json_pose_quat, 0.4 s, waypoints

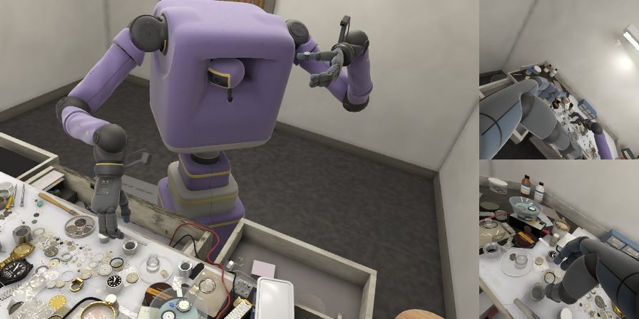R 548 -401 93, 15 23 -96, 85 -53 0, 37, tips 17 14 105, 26 67 106, 7 67 106. L 436 83 426, -17 -96 -21, -96 12 26, 83, tips 17 11 104, 26 -92 107, 7 -92 107. Camera 1175 -460 720, -73 39 -56, 38 91 14
{"right": {"position": [0.548, -0.401, 0.093], "rotation": [0.064, -0.867, -0.480, -0.120], "gripper": 0.037, "thumb": [0.017, 0.014, 0.105], "index": [0.026, 0.067, 0.106], "middle": [0.007, 0.067, 0.106]}, "left": {"position": [0.436, 0.083, 0.426], "rotation": [0.533, 0.573, -0.525, 0.336], "gripper": 0.083, "thumb": [0.017, 0.011, 0.104], "index": [0.026, -0.092, 0.107], "middle": [0.007, -0.092, 0.107]}}

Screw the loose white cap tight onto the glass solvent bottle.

{"right": {"position": [0.502, -0.435, 0.065], "rotation": [0.013, -0.879, -0.476, -0.014], "gripper": 0.039, "thumb": [0.017, 0.013, 0.105]}, "left": {"position": [0.436, 0.082, 0.426], "rotation": [0.533, 0.572, -0.525, 0.336]}}
